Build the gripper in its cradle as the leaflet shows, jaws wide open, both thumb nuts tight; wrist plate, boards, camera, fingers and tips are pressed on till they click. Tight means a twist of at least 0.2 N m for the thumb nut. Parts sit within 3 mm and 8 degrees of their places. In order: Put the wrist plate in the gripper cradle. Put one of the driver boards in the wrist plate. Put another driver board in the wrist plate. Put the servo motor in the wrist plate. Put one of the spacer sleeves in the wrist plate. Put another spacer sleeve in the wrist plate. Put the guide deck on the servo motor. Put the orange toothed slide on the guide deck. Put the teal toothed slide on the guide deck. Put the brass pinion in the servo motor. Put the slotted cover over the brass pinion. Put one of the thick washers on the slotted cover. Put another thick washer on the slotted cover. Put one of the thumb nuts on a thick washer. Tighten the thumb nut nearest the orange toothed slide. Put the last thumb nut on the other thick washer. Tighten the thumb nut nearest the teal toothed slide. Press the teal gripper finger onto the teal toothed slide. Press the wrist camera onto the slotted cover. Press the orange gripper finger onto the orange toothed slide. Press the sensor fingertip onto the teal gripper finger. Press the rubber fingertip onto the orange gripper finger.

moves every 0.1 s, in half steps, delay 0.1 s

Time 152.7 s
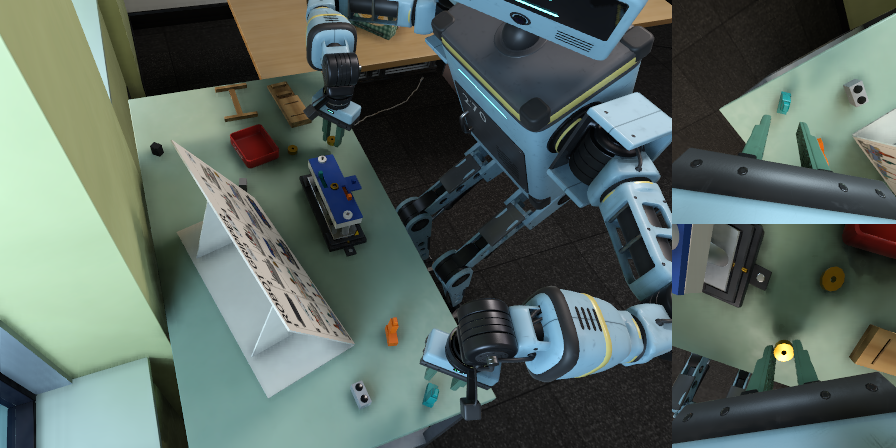C554 R522708465500600500415500553024e513657541 L569697310499600500406499535036e646647318

R502458500
R500476500
hold
hold
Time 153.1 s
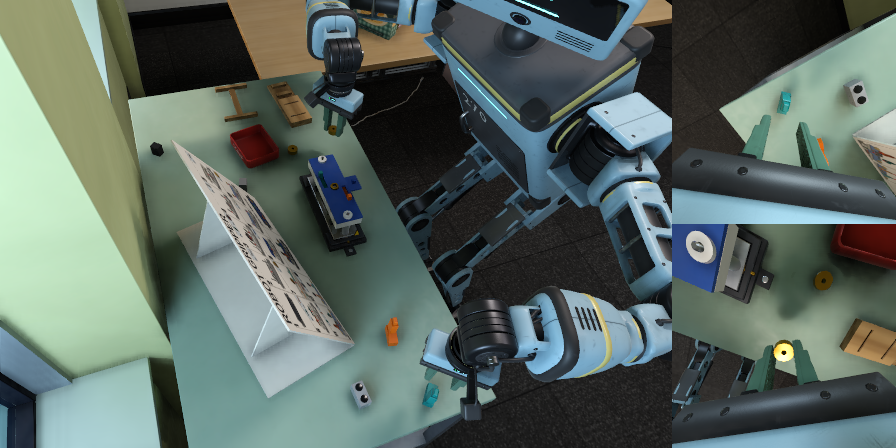C554 R522702465500600501415500553024e512654540 L569697310499600500406499535036e646647318

hold
R504482488500498500500
R506466474500496500500
R510456450500492500500e484474446
R514458430500490500500e484472418
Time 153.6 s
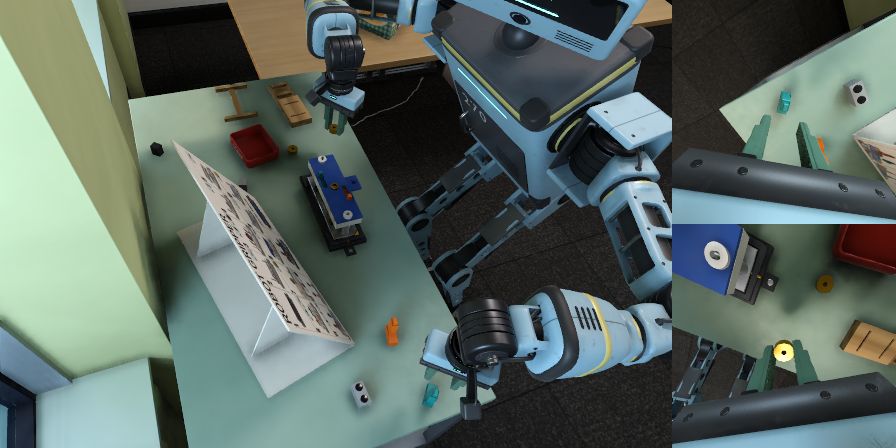C554 R523698461500600501414500551024e510651534 L569697310499600500406499535036e646647318

R514464414500484502500e486478404
R512472406500482500500e492480398
R510480404500480500500e498486398 L502502500
R510486402498478500500
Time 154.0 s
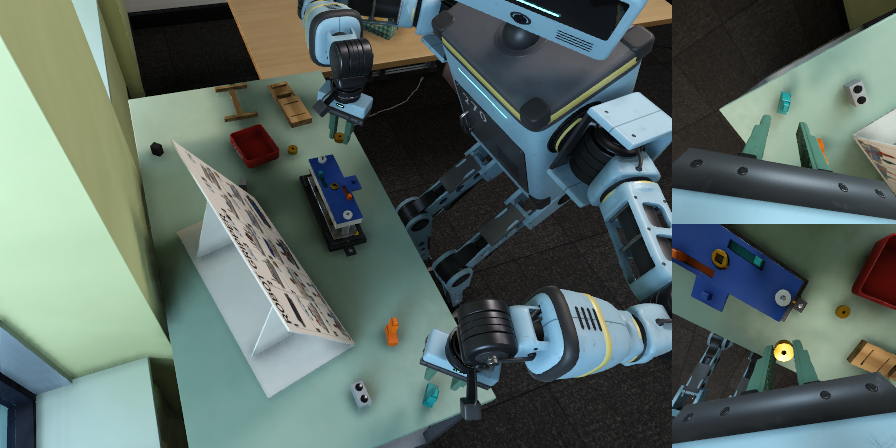C554 R525691442500600501409499541024e508647512 L569697310499600500406499535036e646647318

R510492402498478500500
R508494400498480502500
R510496400500482502500
R512498402500484500500
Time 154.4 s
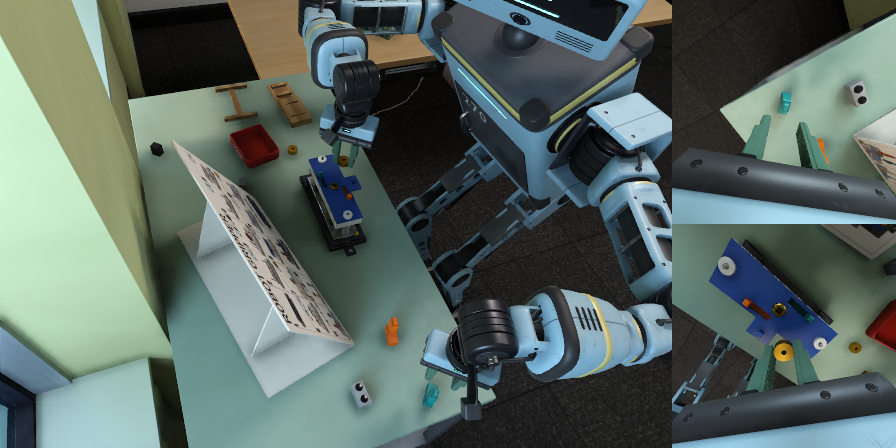C554 R527689421500600501403499526024e511645491 L569697310499600500406499535036e646647318

R512500404498486500500
R512504410498488502500
R510508430498492502500
R508512454
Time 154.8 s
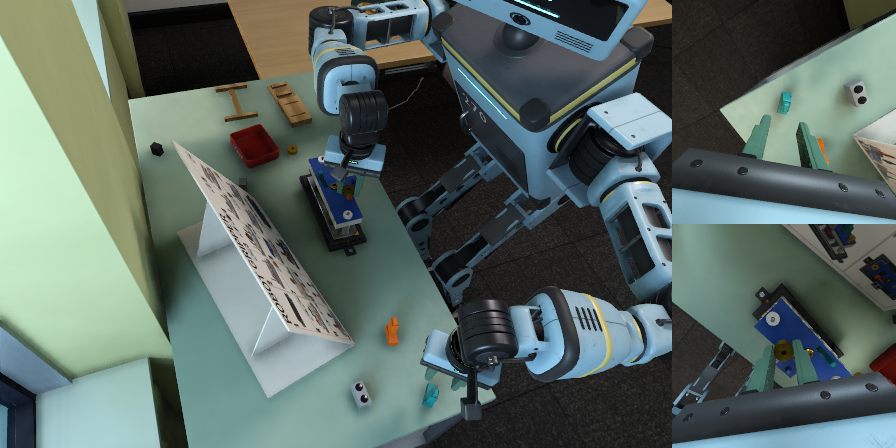C554 R529689403500600501401500517024e517645477 L569697310499600500406499535036e646647318

R502508478498498500500
hold
hold
R500500500
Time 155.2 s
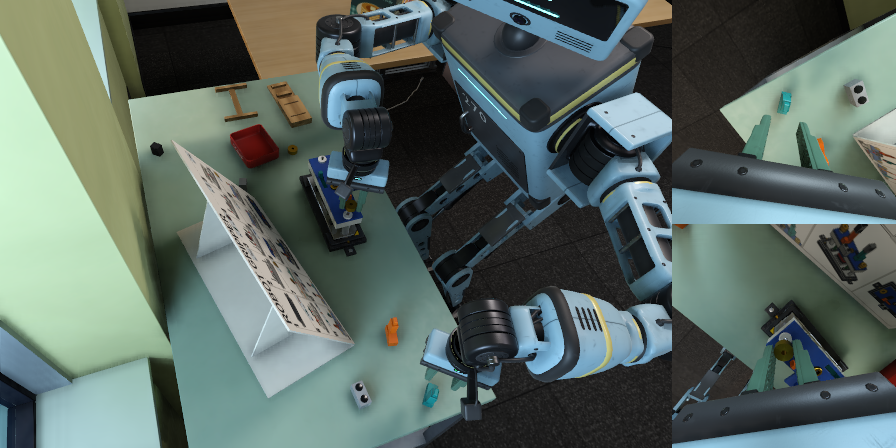C554 R530690396500600500401500515024e520645471 L569697310499600500406499535036e646647318

R500502500
R498508500
R496514500502500500500
R496514498
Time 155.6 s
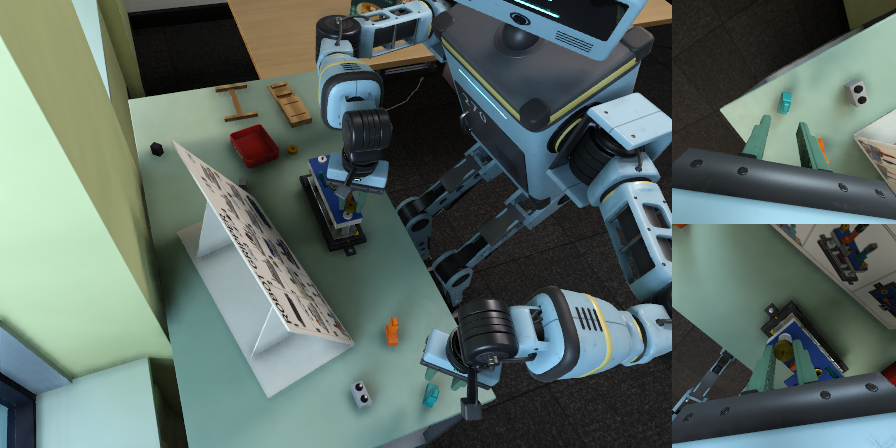C554 R530692396500600500401500515024e520645471 L569697310499600500406499535036e646647318

R500512498
R500510500
R500510500500506500500
R500506500500538500500
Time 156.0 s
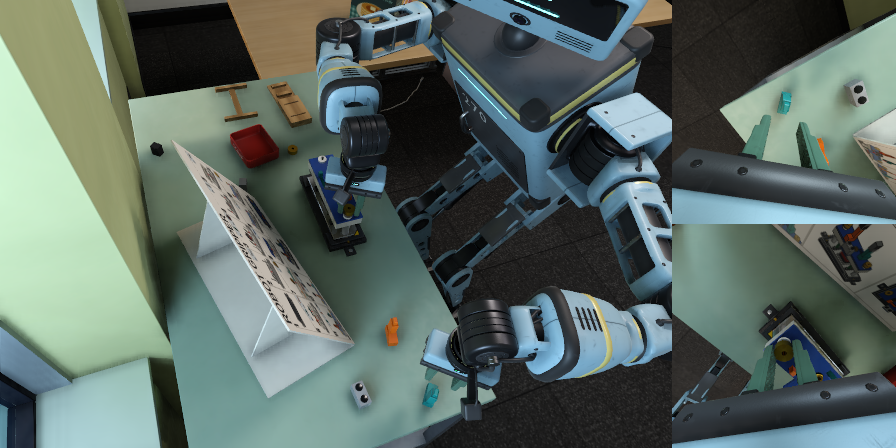C554 R529694396500600501401499515024e520647471 L569697310499600500406499535036e646647318

R500504500500574500500
R500504500500600500500
R502504500498614502500
R502504500498618502500
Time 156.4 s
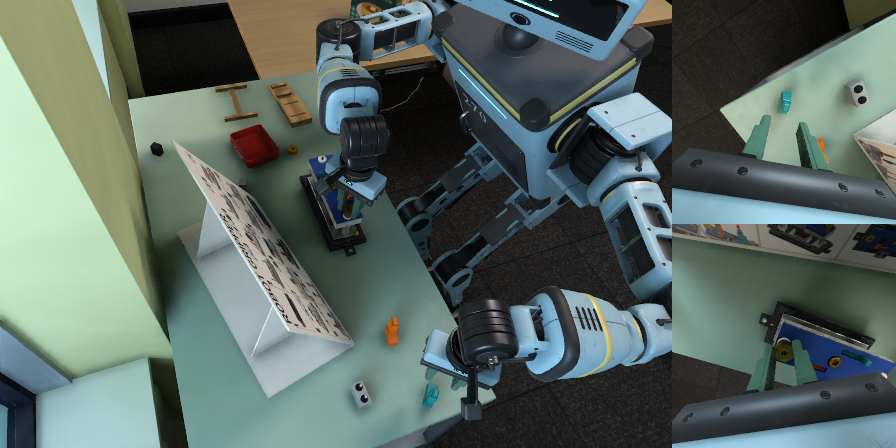C554 R529694396500600501433499575023e520647471 L569697310499600500406499535036e646647318

R502504500500618500500
R502504500500618500500
R502504500498618500500
R502504500498618500500
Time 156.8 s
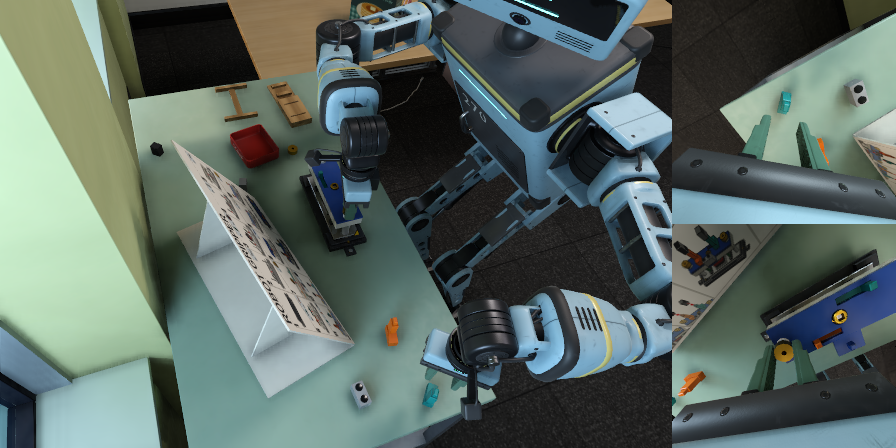C554 R529694396500600501503499600023e520648471 L569697310499600500406499535036e646647318

R502502500498618502500
R502502500500620502500
R502502500498620502500
R502502500498618502500
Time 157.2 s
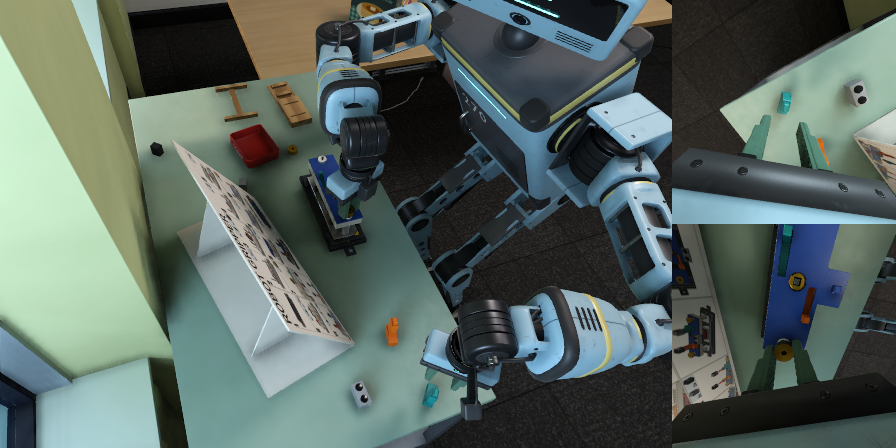C554 R529694396500600501586500552023e520649471 L569697310499600500406499535036e646647318

R502502500500618502500
R502502500500618502500
R500502500498616502500
R500502500498616502500
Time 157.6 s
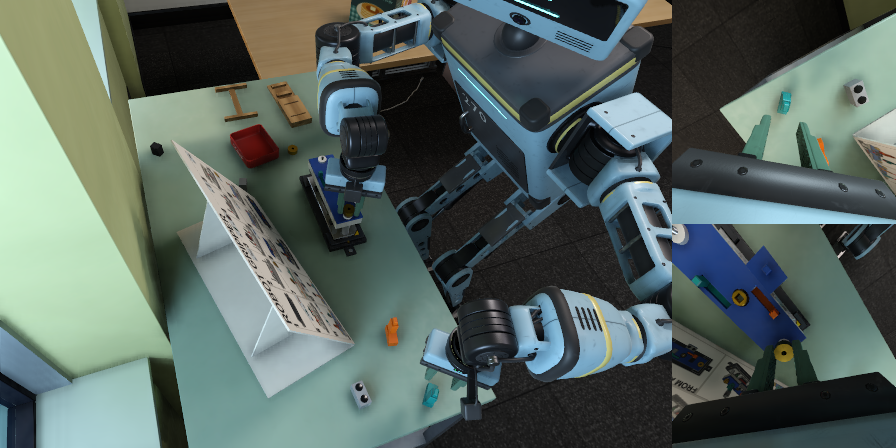C554 R529694396500600501597500477023e520649471 L569697310499600500406499535036e646647318

R500502500500618502500
R500502500500618502500
R500502500500618502500
R500502500500618502500
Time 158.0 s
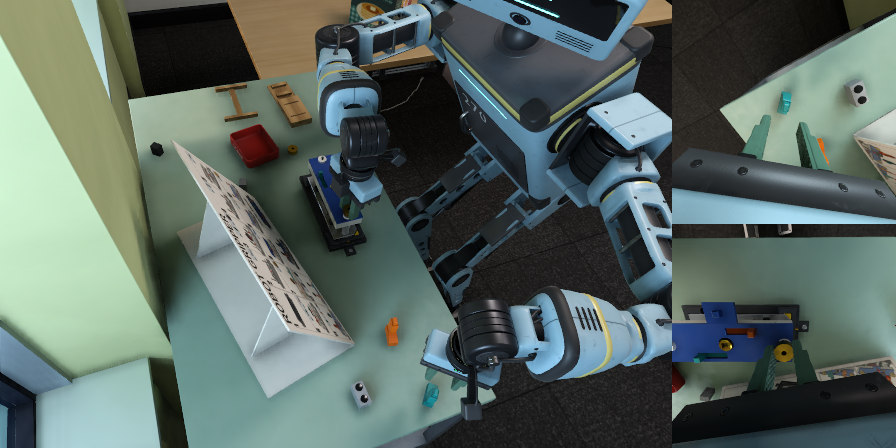C554 R529694396500600501545501411023e520650471 L569697310499600500406499535036e646647318

R500502500500618502500
R500502500500618502500
R500502500500614502500
R500502500500604502500
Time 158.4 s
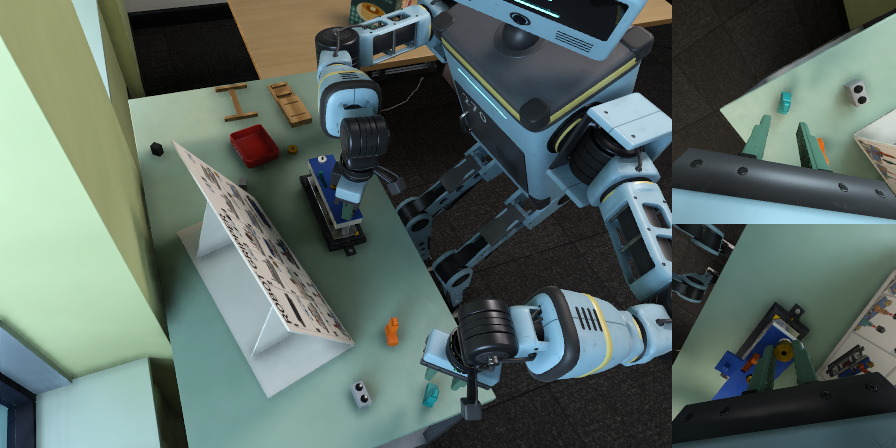C554 R529694396500600501451501413023e521652470 L569697310499600500406499535036e646647318

R500502500498588502500
R500502500498552500500
R500502500500518500500
hold
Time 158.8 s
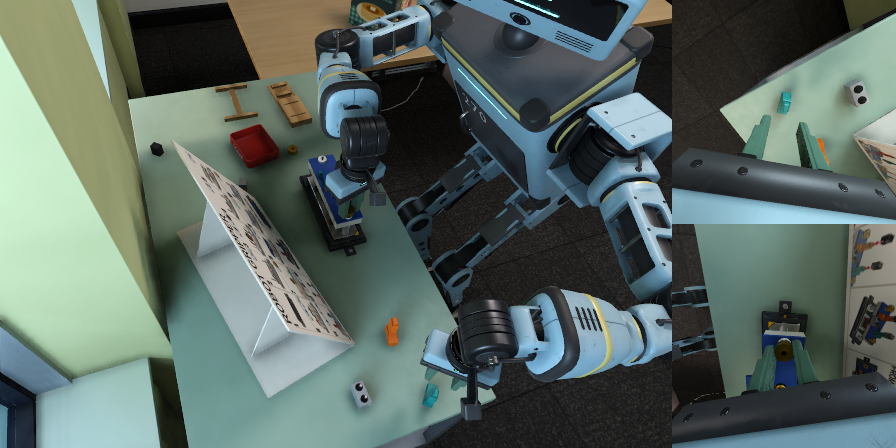C554 R529695396500600501420501441023e521652470 L569697310499600500406499535036e646647318

hold
R500502500500500500515
R500502500500500500509
hold
hold
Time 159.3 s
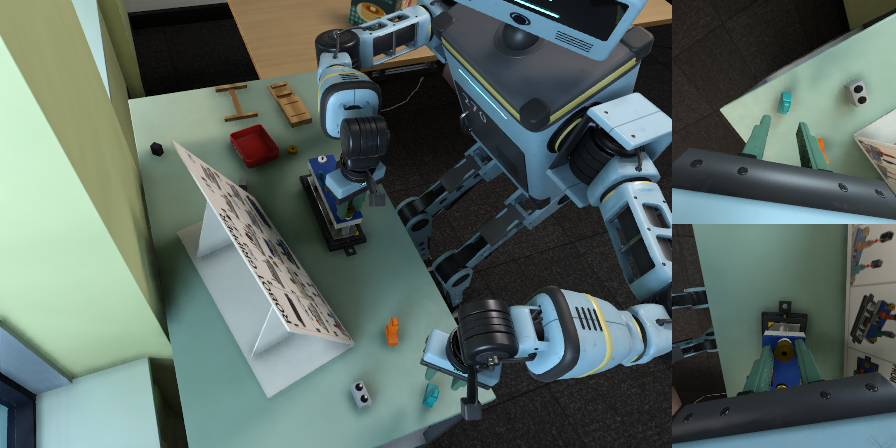C554 R529695396500600501419501441032e521653470 L569697310499600500406499535036e646647318

R500500502500478500500
R500500500500442500500
R500498500500412500500
R500498500500394500500
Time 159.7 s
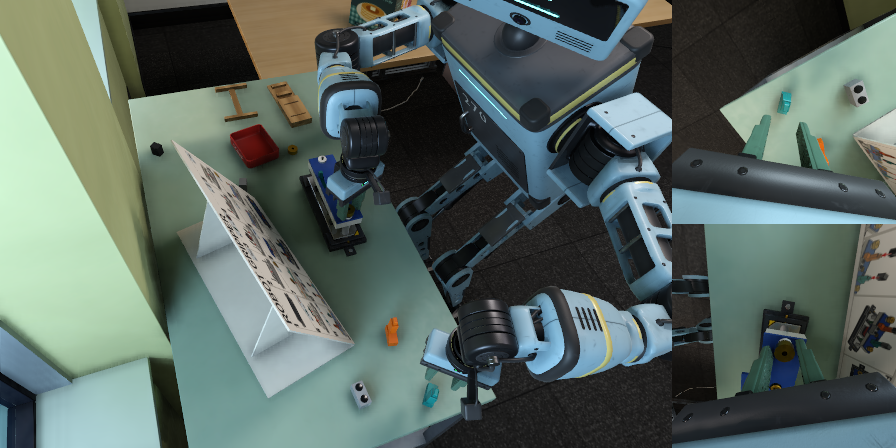C554 R529695396500600501439501420032e521652470 L569697310499600500406499535036e646647318

R500500500500386500500
R500500500502382498500
R500500500502382498500
R500500500500382500500
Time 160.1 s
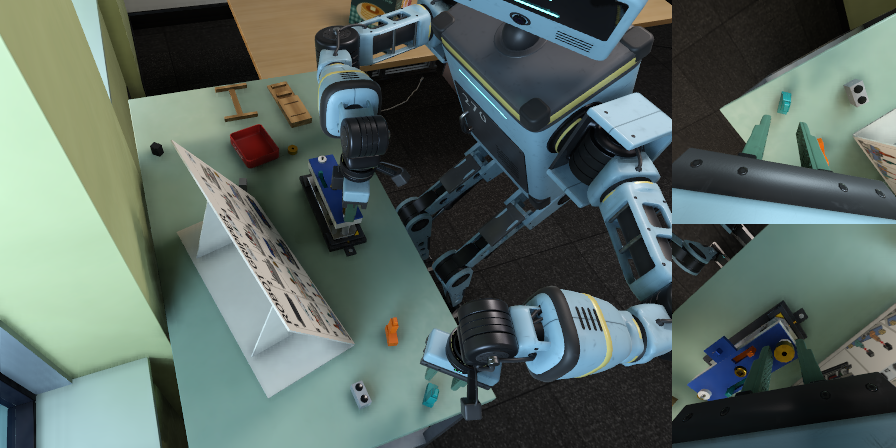C554 R529695396500600501520501402032e520650470 L569697310499600500406499535036e646647318

R500500500500384500500
R500500500500384500500
R500500500500382498500
R500500500502382498500
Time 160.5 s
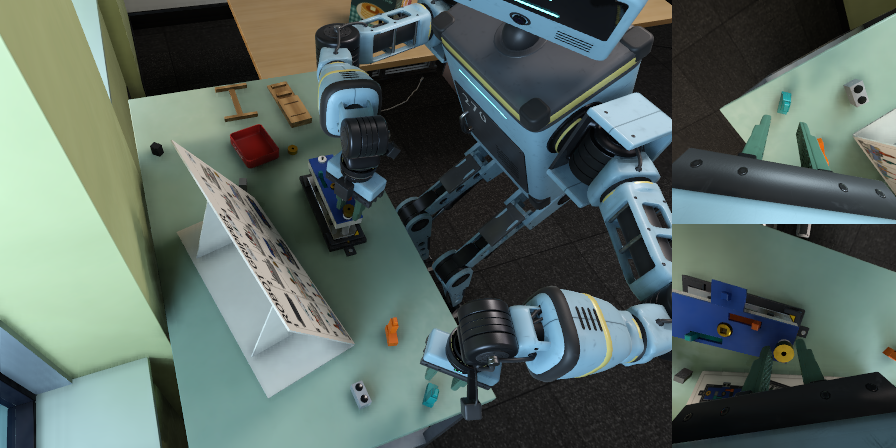C554 R530695396500600501588501453032e520649471 L569697310499600500406499535036e646647318

R500500500502382500500
R500500500500382500500
R500500500500384498500
R500500500500384498500
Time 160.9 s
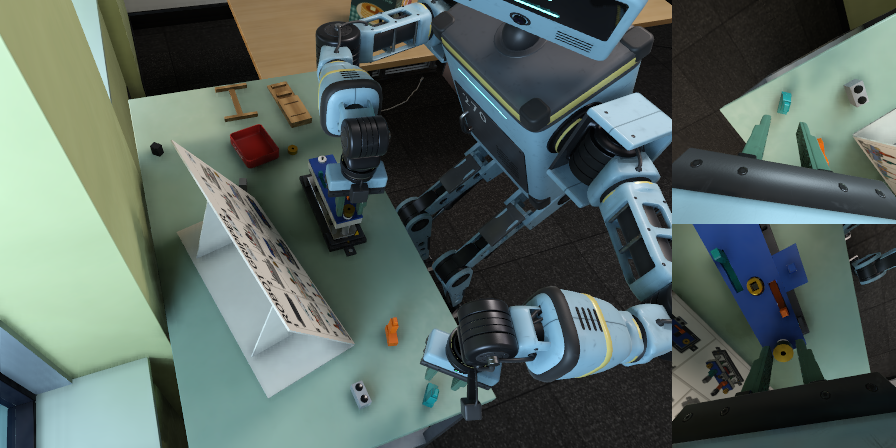C554 R530695396499600501596500528032e520649471 L569697310499600500406499535036e646647318

R500500500500382500500
R500500500500382500500
R500500500502384500500
R500500500502384498500
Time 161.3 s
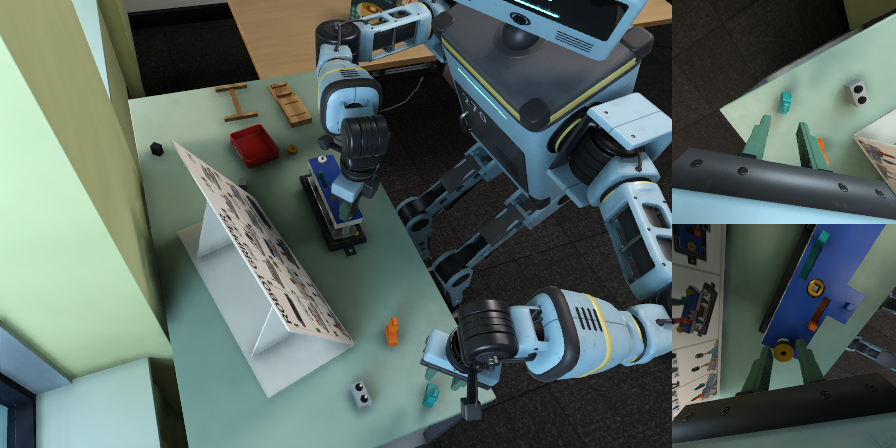C554 R530695396499600501530499595032e520648471 L569697310499600500406499535036e646647318

R500500500502382498500
R500500500500382500500
R500500500500384500500
R500500500502384500500
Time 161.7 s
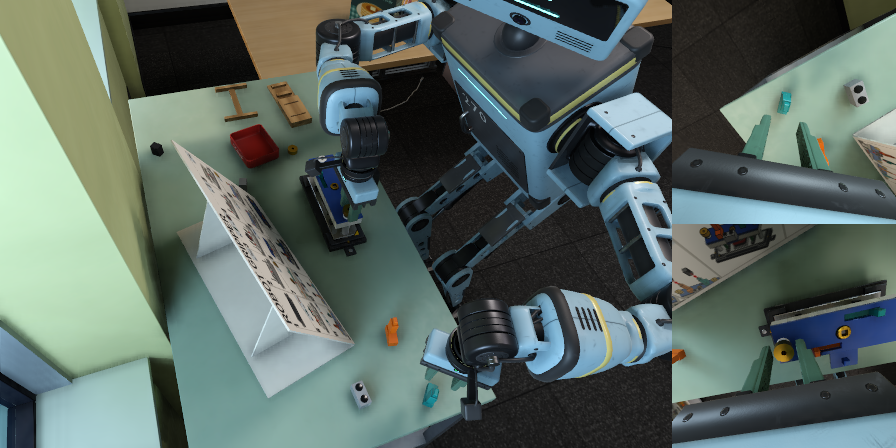C554 R530695396500600501455499589032e520647471 L569697310499600500406499535036e646647318

R500500500502388500500
R500500500500400498500
R500500500500430498481
R500500500500468500500
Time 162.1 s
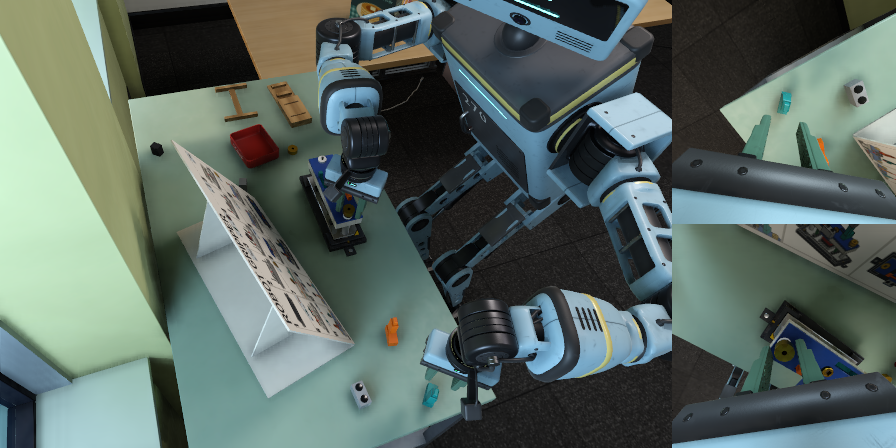C554 R530695396500600501404499529032e520647471 L569697310499600500406499535036e646647318

hold
hold
R500500500500520500500
R500500500500558500500
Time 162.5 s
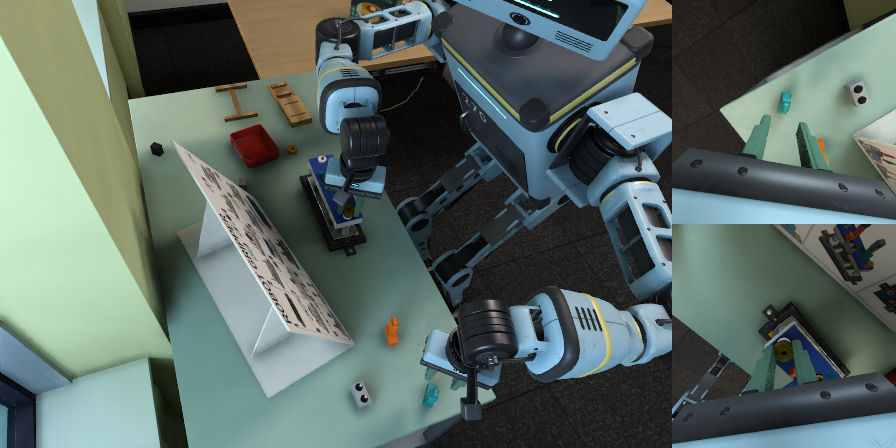C554 R529695396500600501401500515023e520647471 L569697310499600500406499535036e646647318

R500500500500590502500
R500500500500606502500
R500500500500614502500
R500500500500616502500
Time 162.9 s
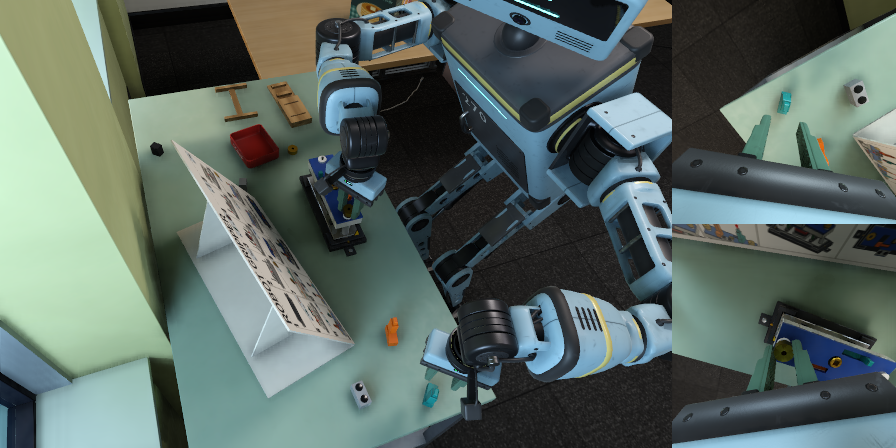C554 R529695396500600501433499575023e520647471 L569697310499600500406499535036e646647318

R500500500500618502500
R500500500500618502500
R500500500500616502500
R500500500500616502500
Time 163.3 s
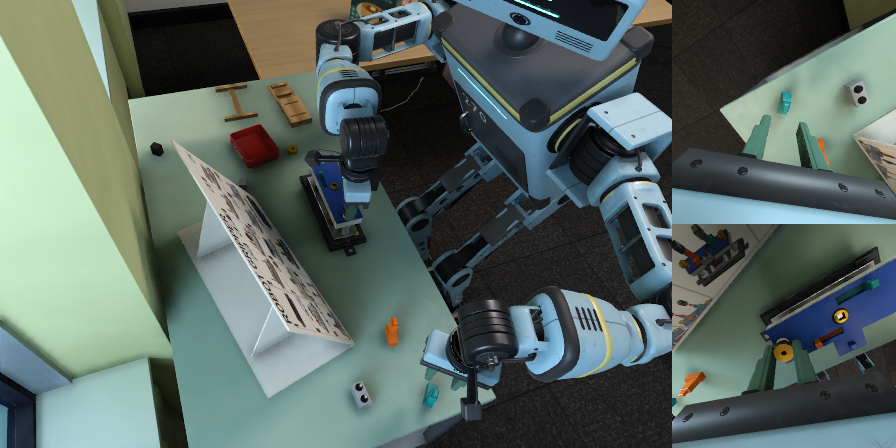C554 R530695396500600501515499599023e520648471 L569697310499600500406499535036e646647318

R500500500500618502500
R500500500500618502500
R500500500500618502500
R500500500500618502500
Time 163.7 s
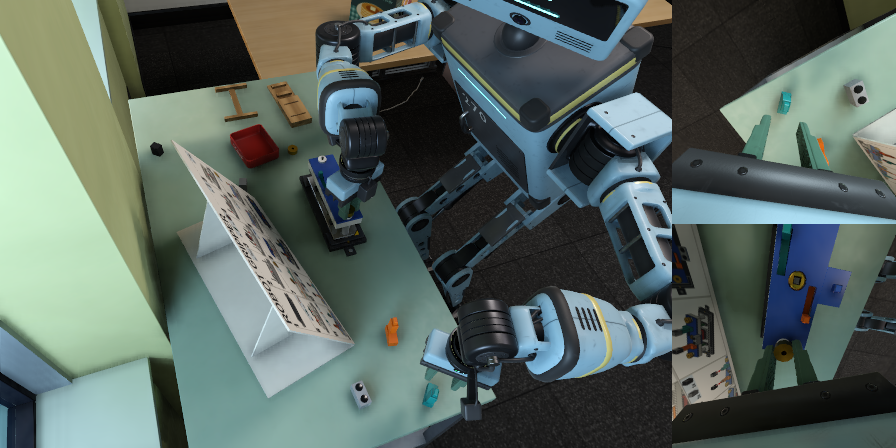C554 R529695396501600501586499552023e520649471 L569697310499600500406499535036e646647318

R500500502500616504500
R500500502500616504500
R500500502500618502500
R500500502500618502500
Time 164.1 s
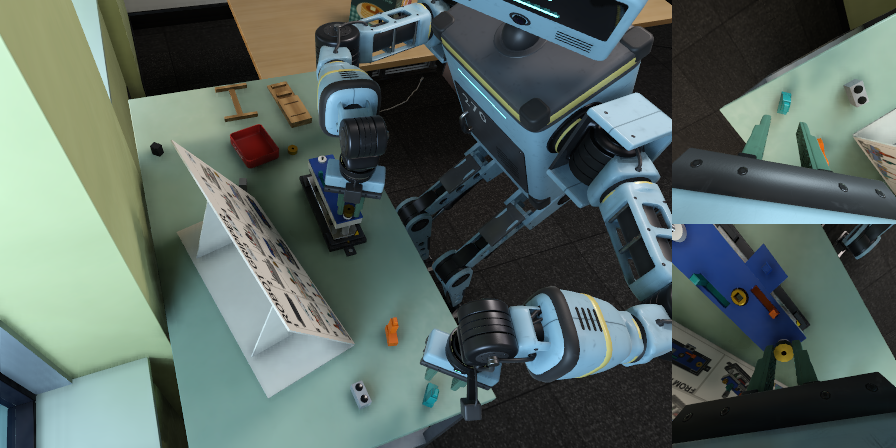C554 R529695396500600501594500467023e520649471 L569698309499600500406499535036e646647318

R502500500500616502500
R502500500500618502500
R502500500500618502500
R502500500500616502500
